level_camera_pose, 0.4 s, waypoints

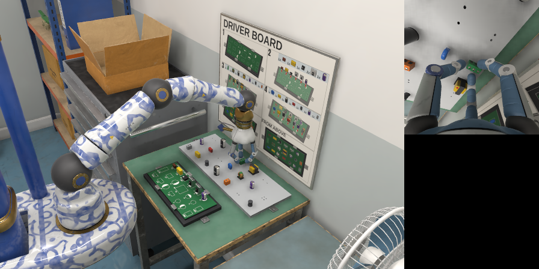R 149 853 1137, 1 100 0, 84 -1 55, 26, tips 0 -21 147, 18 10 146, -18 10 147. Base. Camera 879, 0 55 84, 100 1 0
R537713534501600500584499555026t500500500i500500500m500500500 B500500500

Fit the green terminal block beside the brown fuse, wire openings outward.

R537715534501600500584499555014t500507500i496498500m506496500
